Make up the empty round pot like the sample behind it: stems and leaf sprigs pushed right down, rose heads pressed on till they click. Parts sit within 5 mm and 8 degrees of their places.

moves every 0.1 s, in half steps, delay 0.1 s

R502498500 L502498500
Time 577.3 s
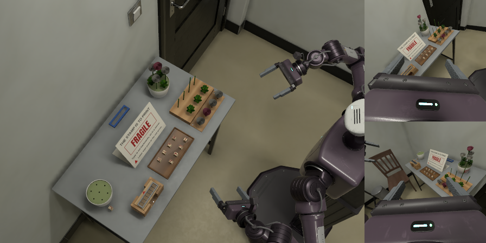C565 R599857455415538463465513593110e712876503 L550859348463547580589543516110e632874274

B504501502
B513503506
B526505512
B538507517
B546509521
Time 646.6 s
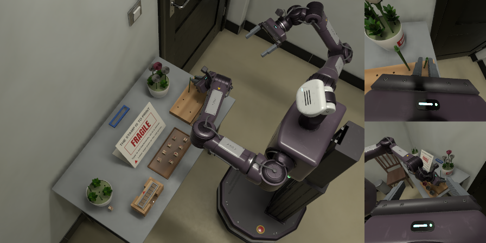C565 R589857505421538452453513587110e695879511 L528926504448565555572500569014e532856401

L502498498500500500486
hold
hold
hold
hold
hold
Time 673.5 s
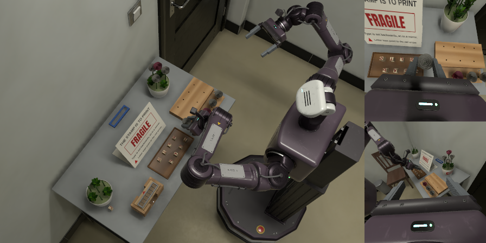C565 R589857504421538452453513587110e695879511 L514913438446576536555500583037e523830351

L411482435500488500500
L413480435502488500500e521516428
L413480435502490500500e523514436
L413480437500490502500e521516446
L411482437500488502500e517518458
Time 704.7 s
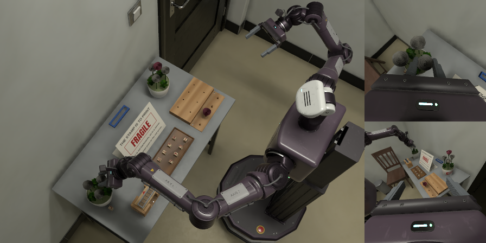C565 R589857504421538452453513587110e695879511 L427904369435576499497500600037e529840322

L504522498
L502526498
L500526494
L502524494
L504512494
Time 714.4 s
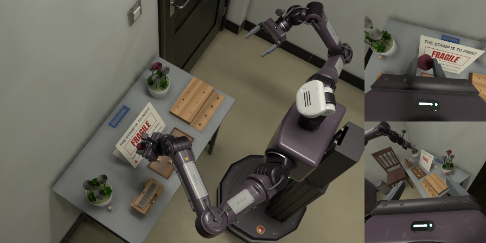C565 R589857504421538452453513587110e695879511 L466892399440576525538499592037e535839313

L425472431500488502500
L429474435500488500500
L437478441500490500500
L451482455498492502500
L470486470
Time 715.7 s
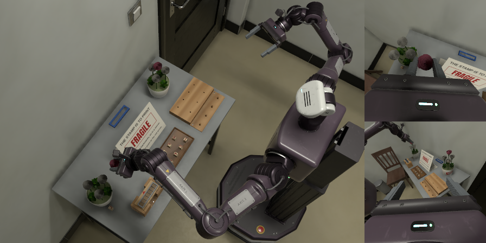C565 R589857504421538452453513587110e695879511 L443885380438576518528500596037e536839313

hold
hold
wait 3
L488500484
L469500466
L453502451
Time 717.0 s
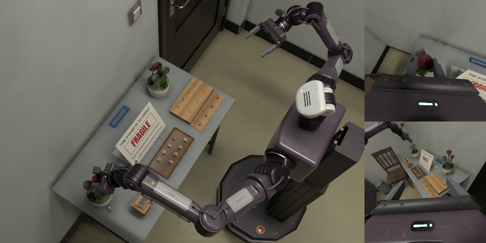C565 R589857504421538452453513587110e695879511 L425886363438576518528500596037e534839315

L492516488
L500516496
L502516504
L500514506
L498514508
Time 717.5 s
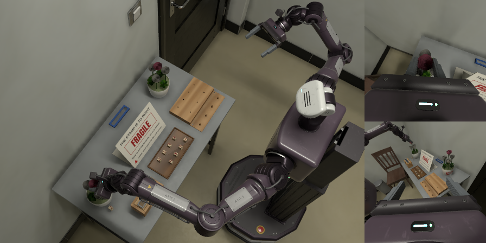C565 R589857504421538452453513587110e695879511 L423892361438576518528500596037e533840315

L498516506
L502522500
L502526496
L502528494
L500524496
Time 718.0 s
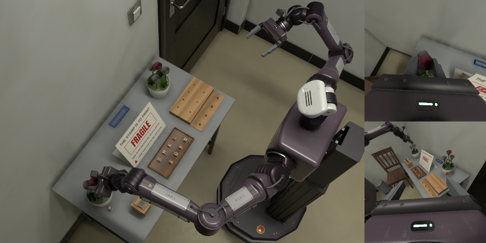C565 R590857504421538452453513587110e695879511 L422892363436575518528500596037e533840316

L502512496500500498500
L506498496
L506494496
hold
hold
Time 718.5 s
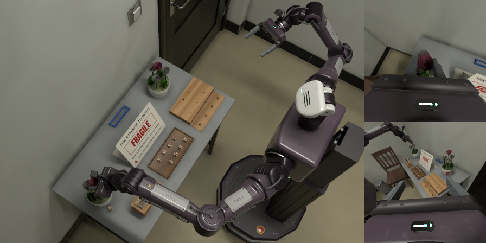C565 R589857504421538452453513587110e695879511 L422892362437575518528500596037e533841315

hold
hold
hold
L502498500500500500523
hold
hold
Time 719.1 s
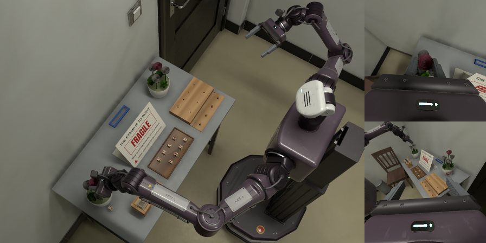C565 R589857504421538452453513587110e695879511 L423891362436575518528501596037e533840315

hold
hold
hold
L502494498
L502476498
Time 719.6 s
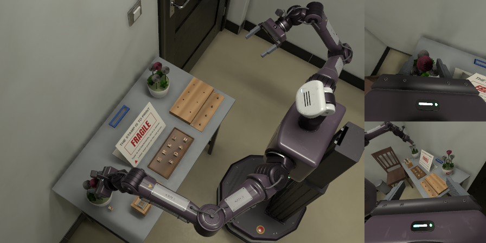C565 R589857504421538452453513587110e695879511 L423891362437575518528500596060e533840315

L504452500
L504424500
L502402502
L502396502
L504402500
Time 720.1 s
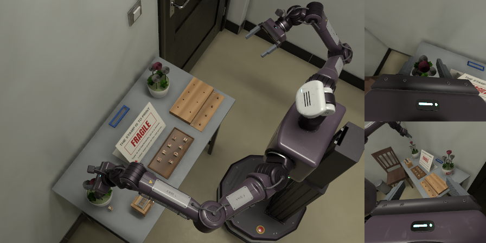C565 R589857504421538452453513587110e695879511 L423873362436575518528500596060e533836318

L504426500e496460528
L502452500
L502476498
L502492498
hold
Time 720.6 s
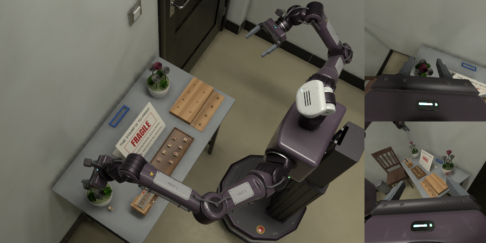C565 R589857504421538452453513587110e695879511 L423859362437575518528500596060e533828323

hold
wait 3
L504510498500494500485
L504522498500486498500
L506538496500480498500
L506550496500478498500
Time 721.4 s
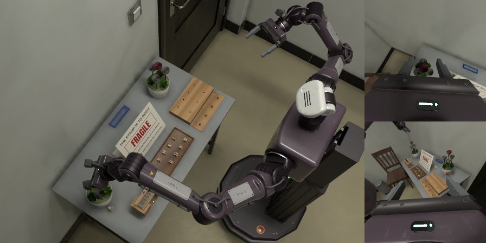C565 R589857504421538452453513587110e695879511 L423862362436576514521500598060e532828323

L506560498500484498500
L504562500500492498500
L504562498
L504560498
L504558498
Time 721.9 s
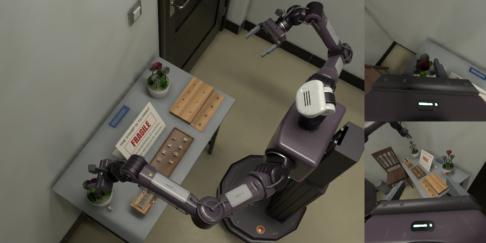C565 R589857504421538452453513587110e695879511 L424879362436577507511500599045e532834320

L504556500
L502546500
L502532498
L502514500
hold
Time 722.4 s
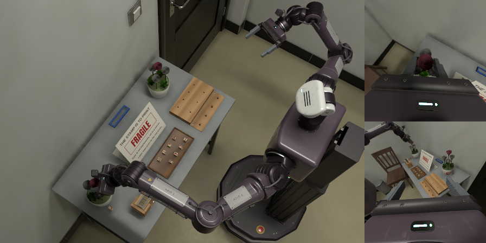C565 R589857504421538452453513587110e695879511 L424892362436577507511500599045e532839318

hold
hold
hold
L502498500500500500480
hold
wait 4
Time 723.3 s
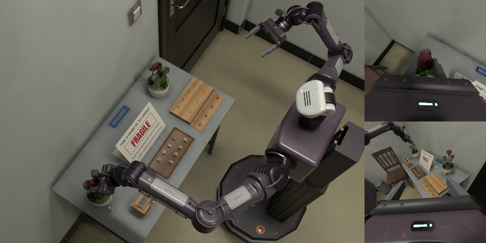C565 R589857504421538452453513587110e695879511 L424892362436577507511500599038e532839318

hold
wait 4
L498498498500500496500
L492500500500498494500
L494506500
L500510500500500498500
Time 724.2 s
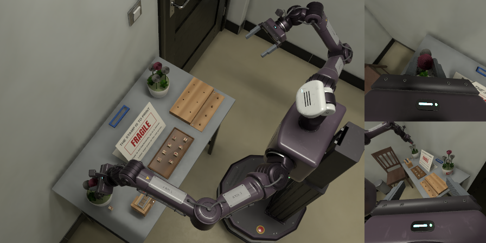C565 R589857504421538452453513587110e695879511 L422892362439579506510500599037e530839320

L502516498
L502520498
hold
hold
L502508496502500498500e502496500
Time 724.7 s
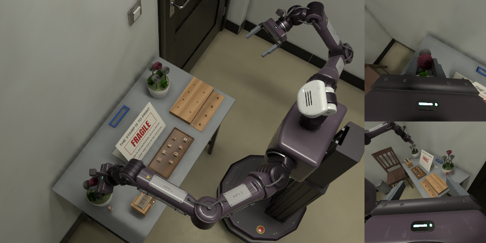C565 R590857504421538452453513587110e695879511 L423892362438578506510500599037e530839321

L504498496502500500500
L504496498
hold
hold
hold
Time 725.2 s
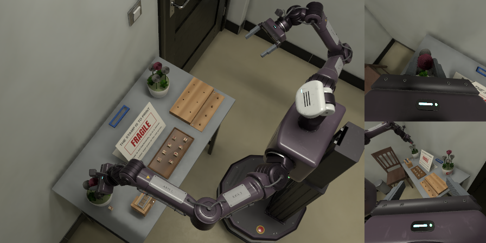C565 R589857504421538452453513587110e695879511 L423892362438578507510500599037e531838320

L504496500
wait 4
L504496500
hold
hold
hold
L502498502500500500523
hold
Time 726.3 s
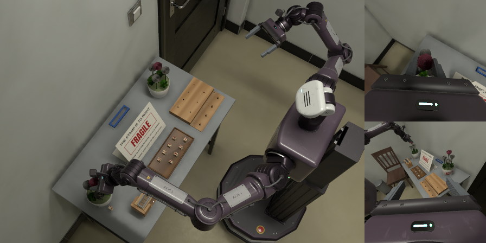C565 R589857504421538452453513587110e695879511 L423892362438578507510500599037e531838320

hold
hold
L504498498
hold
L502486498
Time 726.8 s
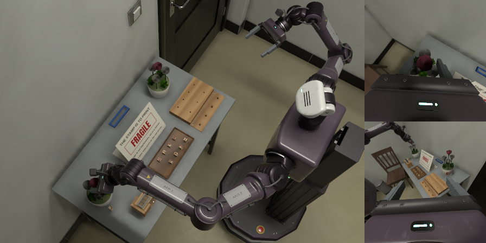C565 R589857504421538452453513587110e695879511 L423892362438578506510500599060e531838320

L502464500
L502436500
L504412500
L504398500
L502398500
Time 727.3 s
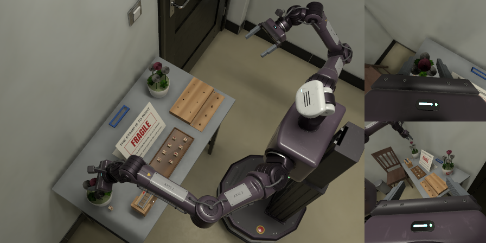C565 R589857504421538452453513587110e695879511 L423879362438578507510500599060e531834322

L502414500
L502438500
L502466498
L502486498
hold
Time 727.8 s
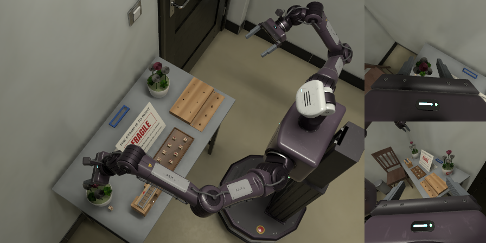C565 R589857504421538452453513587110e695879511 L423859362438578507510500599060e531826328

hold
hold
hold
hold
L502500498
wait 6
L506516500500498500485e502500496
L510536500
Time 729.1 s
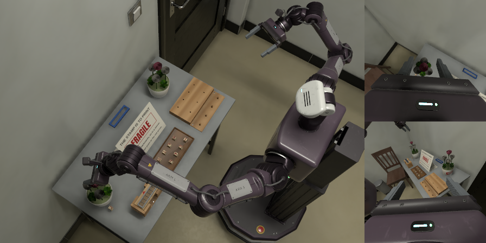C565 R589857504421538452453513587110e695879511 L423859362438578506510500599060e530826328

L514556498500494502500
L514570498500492504500
L512580498500492504500
L508580498502492502500
L502574500
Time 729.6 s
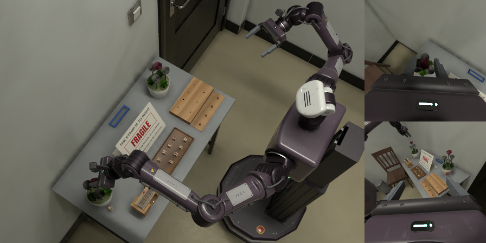C565 R589857504421538452453513587110e695879511 L425876362436577503505500600045e532833321

L494562500500498500500
L492546500
L494530500
L500514500
hold
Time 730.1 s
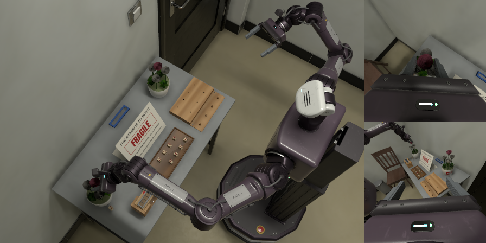C565 R589857504421538452453513587110e695879511 L424892362436577501502500600045e531838320

hold
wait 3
L502498500500500500480
hold
hold
hold
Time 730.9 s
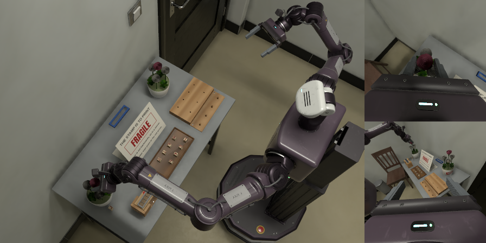C565 R589857504421538452453513587110e695879511 L424892362436577501502500600045e531838320

hold
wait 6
L500496498500500498500
L498494498500500496500
hold
L502498500
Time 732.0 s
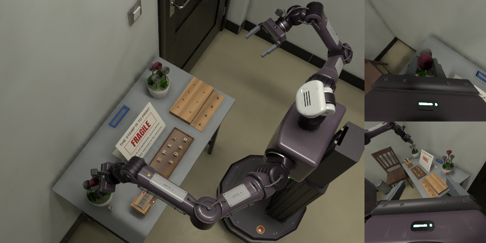C565 R589857504421538452453513587110e695879511 L423892362437578502502500600037e530838321

hold
hold
L502498498500500500523
hold
L502498500
hold
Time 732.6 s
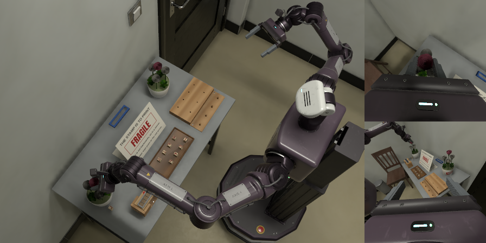C565 R589857504421538452453513587110e695879511 L423892362437578501502500600044e530838321

hold
hold
L502486498
L502464498
L502436500e498472516
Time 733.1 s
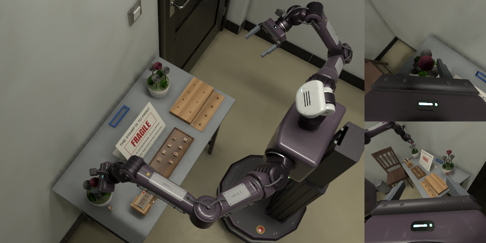C565 R589857504421538452453513587110e695879511 L423890362438578501502500600060e530837322

L504410500e498460524
L504398500
L504398500
L502414500
L502440500
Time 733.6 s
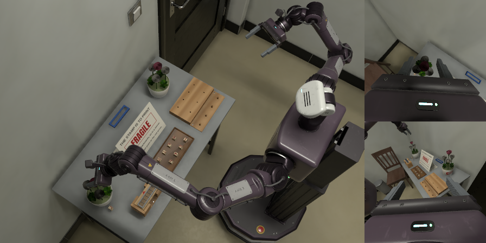C565 R589857504421538452453513587110e695880511 L423865362437578502502500600060e530828327

L502464500
L502486498
L502496498
hold
hold
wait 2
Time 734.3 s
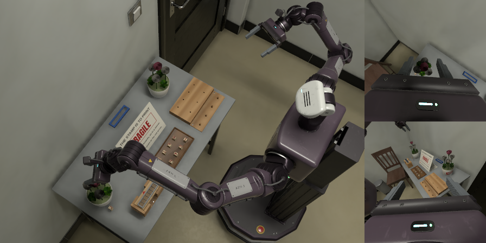C565 R589857504421538452453513587110e695880511 L423859362438578501502500600060e530825330

hold
L506516500500500500485
L508536500
L510558500500500502500
L512574498
L512580498500500504500
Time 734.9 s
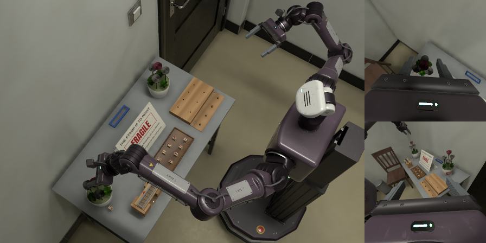C565 R589857504421538452453513587110e695880511 L425869362437578501502500600052e531828326

L508580500
L500574500e502522488
L494564500e496514500
L494546502
L496530500
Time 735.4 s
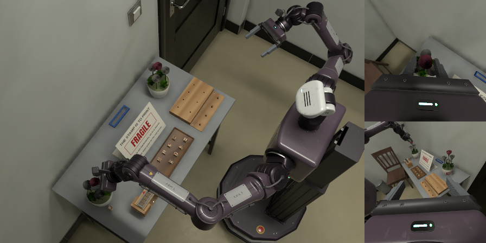C565 R589857504421538452453513587110e695879511 L424889362436577501502500600045e531836320

L498514500
hold
hold
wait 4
L502496500
hold
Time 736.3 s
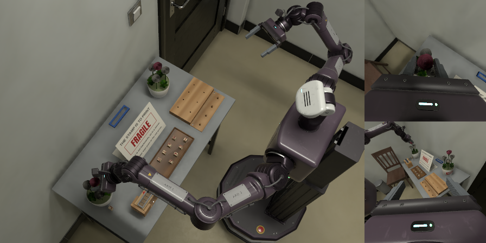C565 R589857504421538452453513587110e695879511 L424892362436577501502500600045e531838321

hold
L502498498
L502498498500500500480
hold
hold
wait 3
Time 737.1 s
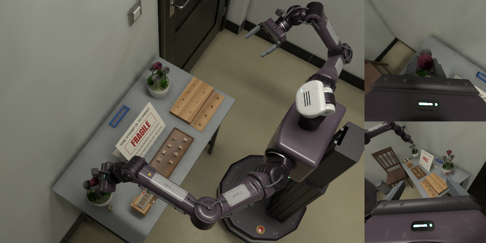C565 R589857504421538452453513587110e695879511 L423892362436577501502500600038e531837321

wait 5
L500496498502500498500
L498496498502500496500
L500496498
hold
L502500498
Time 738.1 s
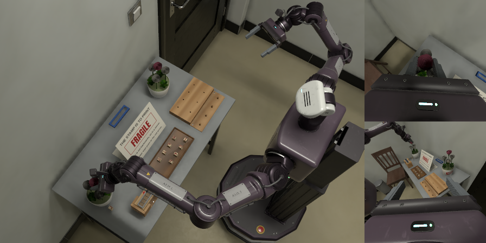C565 R589857504421538452453513587110e695879511 L423892362437578502502500600037e530837322

L502504500
hold
hold
hold
L502502498502500500523
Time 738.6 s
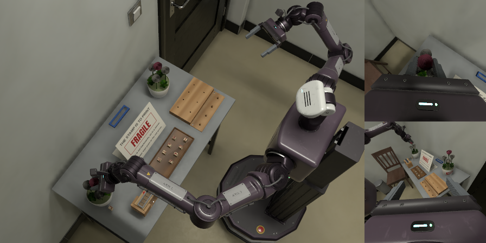C565 R589857504421538452453513587110e695879511 L423892362437578501502500600037e530837322

hold
hold
hold
hold
hold
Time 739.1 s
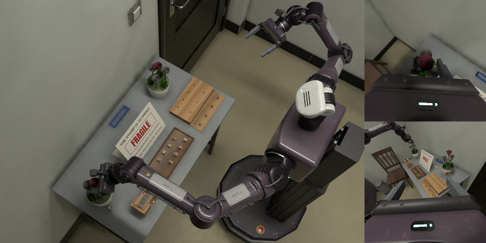C565 R589857504421538452453513587110e695879511 L423892362437578502502499600060e530838322

hold
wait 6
L502494500
L504474500
L504450500
L502424500
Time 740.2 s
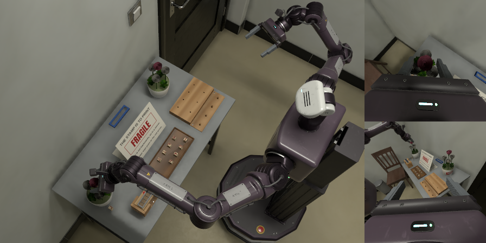C565 R589857504421538452453513587110e695879511 L423889362437578502502499600060e530837322

L502404500498502498500
L504398500
L504404500
L504426498e500462530
L502450498
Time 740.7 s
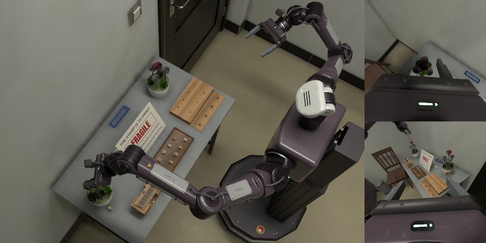C565 R589857504421538452453513587110e695879511 L423864362438578502503499600060e530828327

L502474498
hold
hold
hold
hold
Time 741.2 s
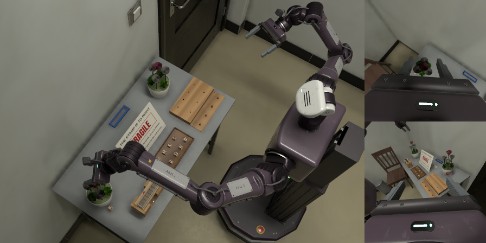C565 R589857504421538452453513587110e695879511 L423860362438578502503500600060e530824330

hold
hold
hold
hold
hold
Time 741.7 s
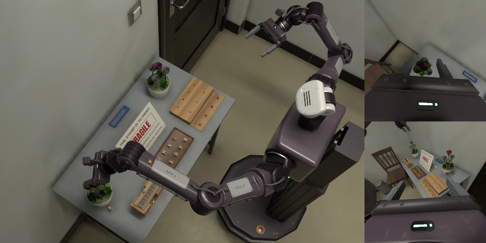C565 R589857504421538452453513587110e695879511 L423860362438578502503500600060e530824330

done
